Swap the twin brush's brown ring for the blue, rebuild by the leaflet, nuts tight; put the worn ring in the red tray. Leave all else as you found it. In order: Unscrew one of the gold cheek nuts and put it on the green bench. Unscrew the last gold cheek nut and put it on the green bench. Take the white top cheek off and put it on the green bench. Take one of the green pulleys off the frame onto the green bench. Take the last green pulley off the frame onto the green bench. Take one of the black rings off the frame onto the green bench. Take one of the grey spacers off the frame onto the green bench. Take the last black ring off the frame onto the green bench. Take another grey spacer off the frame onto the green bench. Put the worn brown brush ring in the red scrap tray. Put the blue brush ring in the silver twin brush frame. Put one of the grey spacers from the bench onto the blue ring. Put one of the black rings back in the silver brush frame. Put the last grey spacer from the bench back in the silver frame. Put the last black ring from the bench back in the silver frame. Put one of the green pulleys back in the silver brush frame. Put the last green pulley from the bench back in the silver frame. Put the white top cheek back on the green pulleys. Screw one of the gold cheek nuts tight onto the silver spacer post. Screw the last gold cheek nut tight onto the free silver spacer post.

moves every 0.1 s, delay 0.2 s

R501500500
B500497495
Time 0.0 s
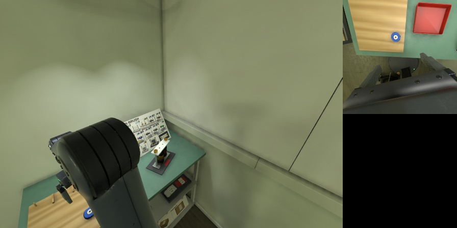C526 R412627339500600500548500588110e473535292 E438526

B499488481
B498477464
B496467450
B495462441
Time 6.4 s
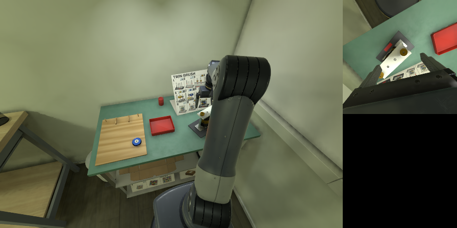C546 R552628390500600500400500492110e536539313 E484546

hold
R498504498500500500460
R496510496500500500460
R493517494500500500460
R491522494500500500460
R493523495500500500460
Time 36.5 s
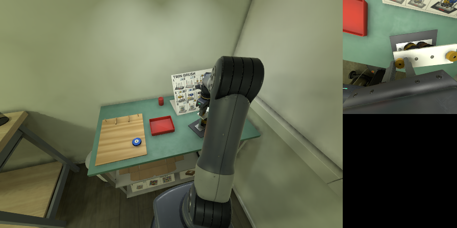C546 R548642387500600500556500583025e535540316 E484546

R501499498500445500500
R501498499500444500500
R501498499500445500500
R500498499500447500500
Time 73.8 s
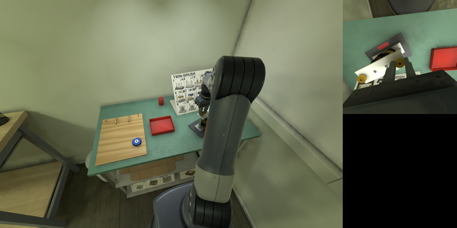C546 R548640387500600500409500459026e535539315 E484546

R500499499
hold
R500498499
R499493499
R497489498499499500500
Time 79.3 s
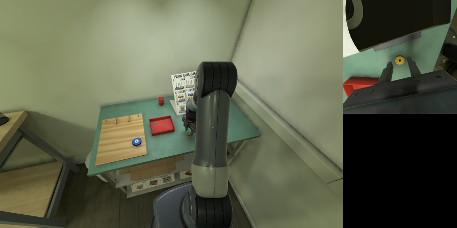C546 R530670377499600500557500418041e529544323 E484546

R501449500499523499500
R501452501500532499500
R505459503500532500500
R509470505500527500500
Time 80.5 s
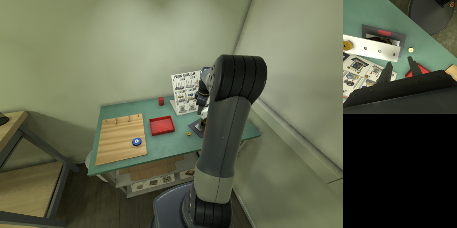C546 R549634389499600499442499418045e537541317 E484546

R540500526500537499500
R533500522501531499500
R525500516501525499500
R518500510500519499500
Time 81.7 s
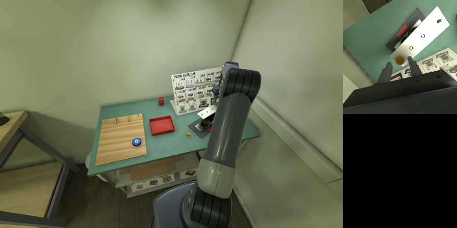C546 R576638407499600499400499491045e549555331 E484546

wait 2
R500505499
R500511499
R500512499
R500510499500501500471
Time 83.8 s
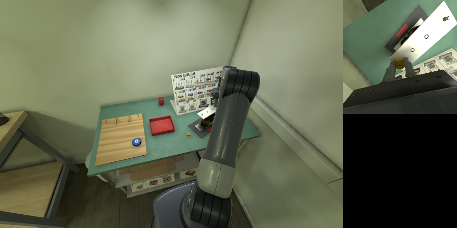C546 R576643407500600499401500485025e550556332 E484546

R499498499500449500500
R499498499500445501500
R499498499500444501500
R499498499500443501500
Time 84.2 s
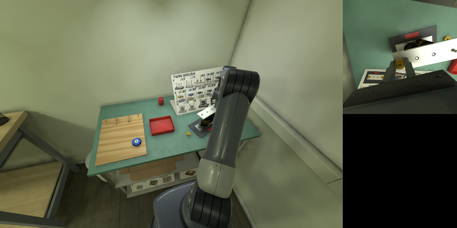C546 R576643407500600499435500424025e549556332 E484546

R499498498500443501500
R499498498500443501500
R499498498500444501500
R498498498500443501500
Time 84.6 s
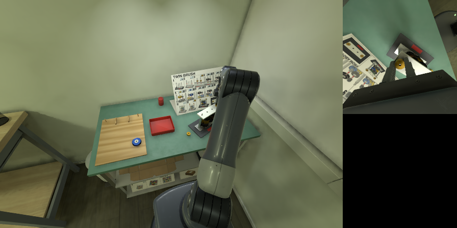C546 R576643407501600500516500401025e549556332 E484546

R498498498500444501500
R499498498500444501500
R499498497499443501500
R499498497499444501500
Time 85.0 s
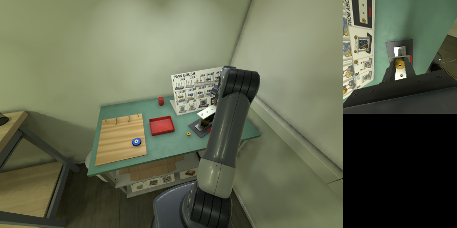C546 R576643407501600501585500448025e549556332 E484546

R499498497499443501500
R499498497500444501500
R499498497500444501500
R500498497499443501500
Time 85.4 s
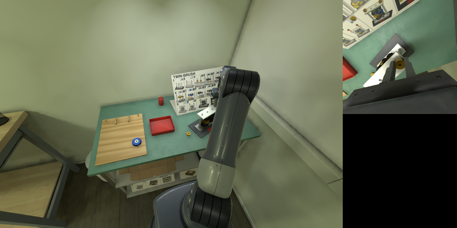C546 R576643407500600501595499530025e549556332 E484546

R500498497499444500500
R500498498500443500500
R500498498500443500500
R500498498500444500500
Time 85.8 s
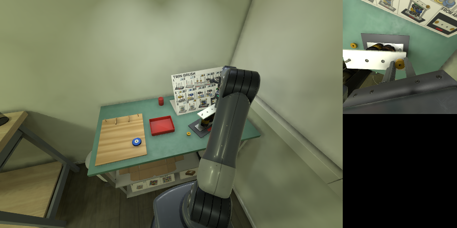C546 R576643407500600501539500592025e549556332 E484546

R500498498500445500500
R500498499500443501500
R500498499500446501500
R500498499500455500500
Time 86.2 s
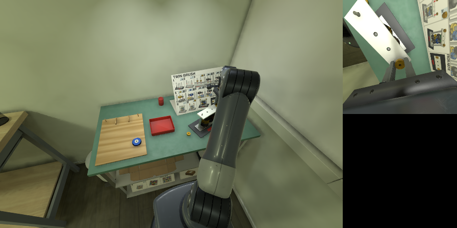C546 R576643407500600500456500590025e549556332 E484546

R500498499500467500500
R500498500500482500500
hold
hold
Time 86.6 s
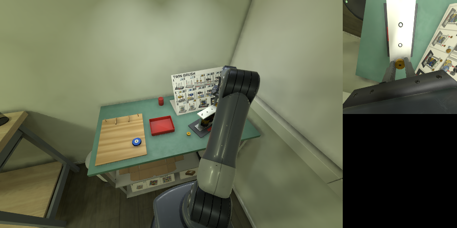C546 R576643407500600499418500557025e549556332 E484546

R500498500500500500515
R500498500500500500509
R500498499500501500500
hold
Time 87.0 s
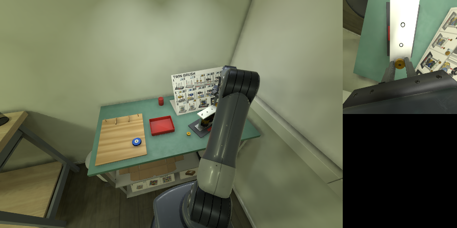C546 R576643407500600499417500556034e549556333 E484546

R500500499500502500500
R500500499500512500500
R500499499500525500500
R500499499500540500500
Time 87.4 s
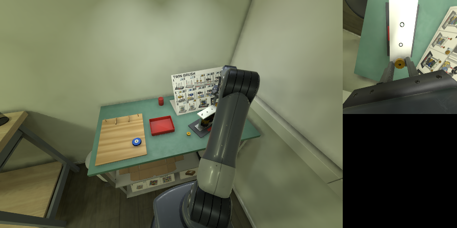C546 R576643407499600499422500563034e549556333 E484546

R500499499500552499500
R500499499500556499500
R499499499500557500500
R500500499500557500500
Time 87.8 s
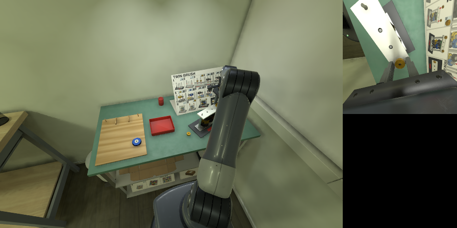C546 R576643407500600500483500599034e549556332 E484546

R500499499500558499500
R500499499500557499500
R500499499500557500500
R500500499500558500500
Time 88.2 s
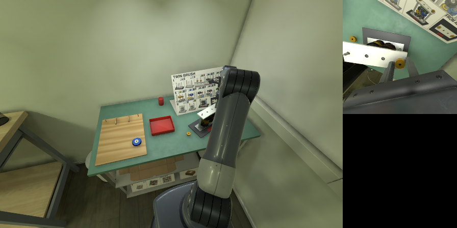C546 R576643407500600500564500577034e549556332 E484546

R500500499500558500500
R499499499500558500500
R500499499500557500500
R500499499500557500500
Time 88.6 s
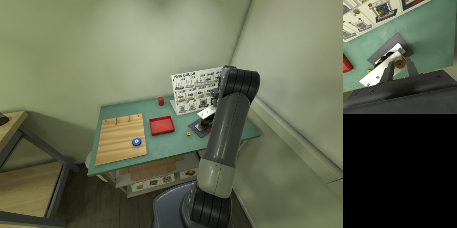C546 R576643407500600500600500500034e549556332 E484546

R500499499500557500500
R500499499500558500500
R500499499500558500500
R500500499500557500500
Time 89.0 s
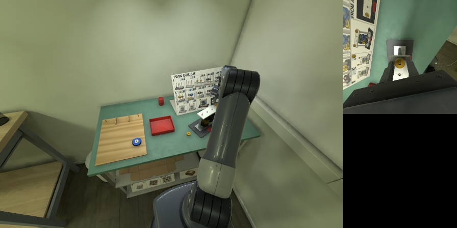C546 R576643407500600500564500423034e549556332 E484546

R500500499500557500500
R500499499500558499500
R500499499499558499500
R499499499500558500500
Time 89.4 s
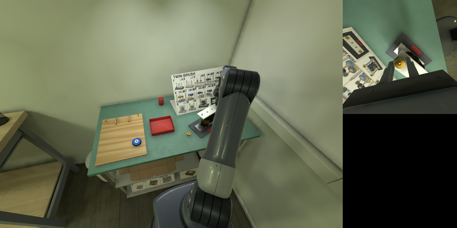C546 R576643407500600500483500401034e549556332 E484546

R500499499500555500500
R500499499500546500500
R500500500500533500482
R500499499500517499500
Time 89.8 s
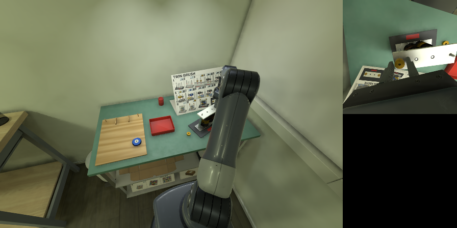C546 R576643407499600499414499449034e549556333 E484546

hold
hold
hold
hold
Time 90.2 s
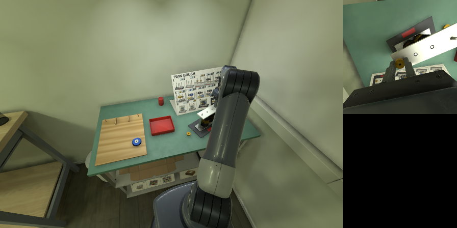C546 R576643407500600499410500457025e549556332 E484546

R499499499500488500500
R500499499500473500500
R500499499501459500500
R500499499501448501500
R500499499500443501500
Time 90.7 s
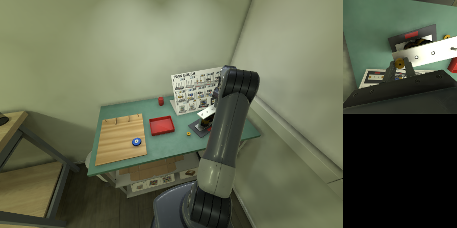C546 R576643407500600500431500428025e549556332 E484546

R500499499500443500500
R500499499500443500500
R500498499500443500500
R500498499500442500500
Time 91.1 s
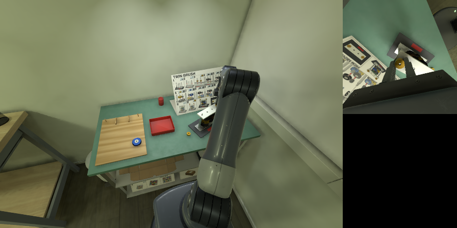C546 R576643407500600500510500401025e549556332 E484546

R500498499500443500500
R500498499500443501500
R500498499500443501500
R500498499500443500500
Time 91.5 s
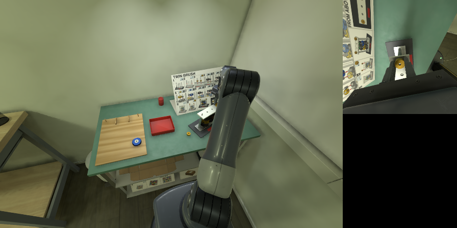C546 R576643407500600500583500445025e549556332 E484546

R499498499500442500500
R499498499500443501500
R499498499500442501500
R499498499501442501500
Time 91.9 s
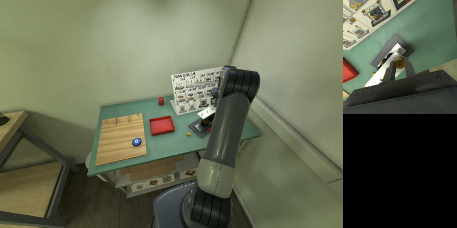C546 R576643407500600500596500527025e549556332 E484546

R499498499501443501500
R499498499500443501500
R499498499500443500500
R499498499500442500500
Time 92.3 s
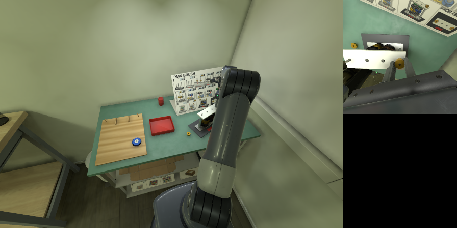C546 R576643407500600500541500591025e549556332 E484546

R499498499500442501500
R499498499500443501500
R499498499500444500500
R499498499500454500500
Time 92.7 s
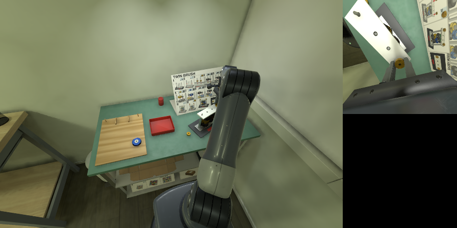C546 R576643407499600500456500590025e549556332 E484546

R499498499500468500500
R499498499500483500500
hold
hold
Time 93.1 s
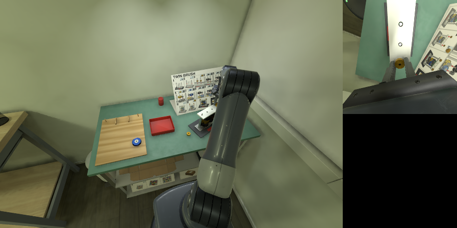C546 R576643407500600500417500556025e549556332 E484546

R499498499500500500515
R499498499500500500509
hold
hold
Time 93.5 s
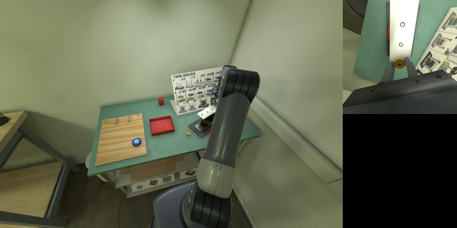C546 R576642407500600500417500556034e549556332 E484546

R500500499500502500500
R500500499500512500500
R500500499500525500500
R500499499500540500500
R500499499500552500500
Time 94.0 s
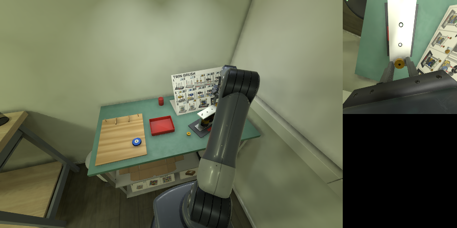C546 R576643407500600500425500566034e549556332 E484546

R500499499500557500500
R500499499500557500500
R500499499500557499500
R500499499500557499500
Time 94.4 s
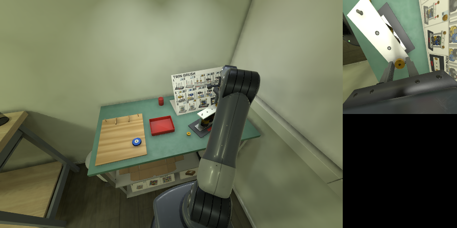C546 R576643407499600500493500600034e549556332 E484546

R500499499500556500500
R500500499500557500500
R500500499500557500500
R500499499500558500500
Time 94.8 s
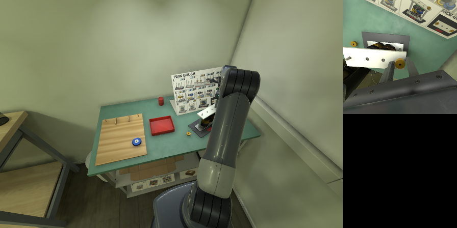C546 R576642407500600501572500570034e549555332 E484546

R500499499500557500500
R500499499500557500500
R500499499500557500500
R500499499500557500500
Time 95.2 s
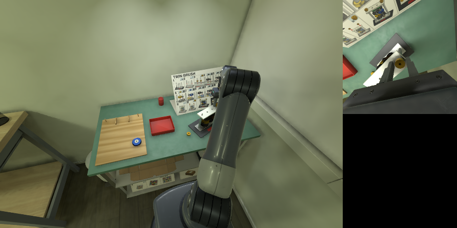C546 R576643407500600501599500489034e549555332 E484546

R500500499500557500500
R500500499500558500500
R500499499500558500500
R500499499500557500500
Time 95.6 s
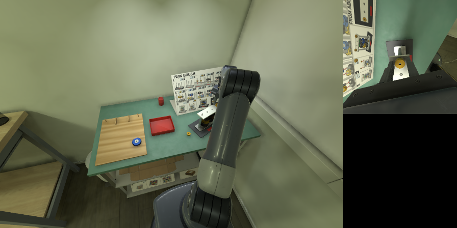C546 R576643407500600500556500417034e549556332 E484546

R499499499500557500500
R499499499500557500500
R500499499500557500500
R500499499500555500500
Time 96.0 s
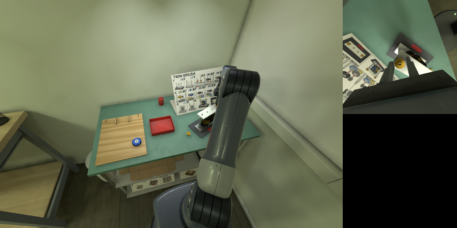C546 R576643407500600500472500404034e549556332 E484546

R500499499500545500500
R500499499500532500482
R500499499500517500500
hold
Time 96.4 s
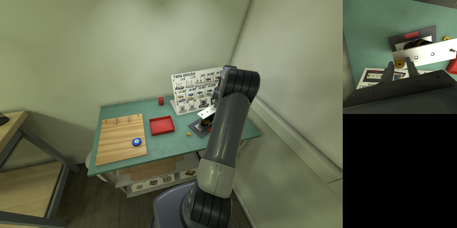C546 R576643407500600500415500448034e549556332 E484546

hold
hold
hold
hold
R499500499500488500500
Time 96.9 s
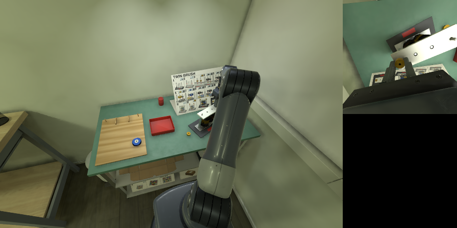C546 R576642407500600500410500456026e549556332 E484546

R499500499500474500500
R499500499500460500500
R500500499500449500500
R500500499500443500500
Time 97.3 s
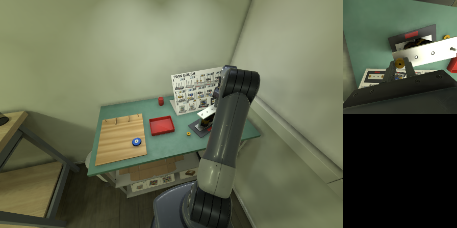C546 R576642407500600500431500428026e549556332 E484546

R499500499500442500500
R499500499500442500500
R499500499500443500500
R499500499500442501500
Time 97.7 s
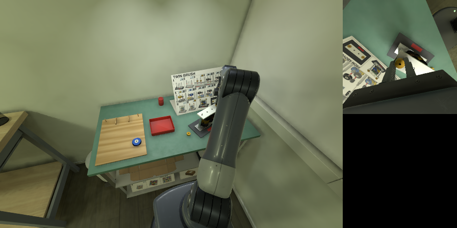C546 R576642407500600500511500401026e549556332 E484546

R499500499500442501500
R499500499500442501500
R499500499500443501500
R499500499500443501500
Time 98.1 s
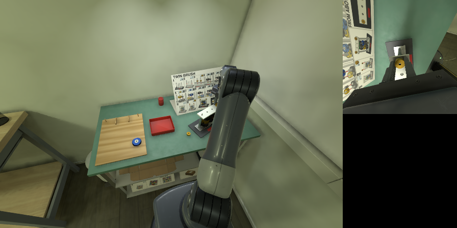C546 R576642407501600500583500445026e549556332 E484546

R499500499500443501500
R499500499500444501500
R499500499500443501500
R499500499500442501500
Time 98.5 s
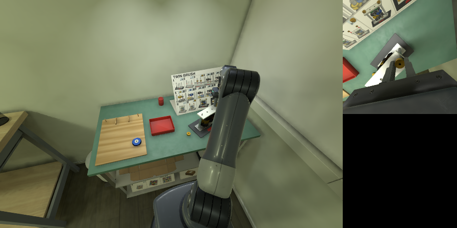C546 R576642407501600500596499527026e549555332 E484546

R499500499500442501500
R499500499500442501500
R499500499500442501500
R499500499499442501500
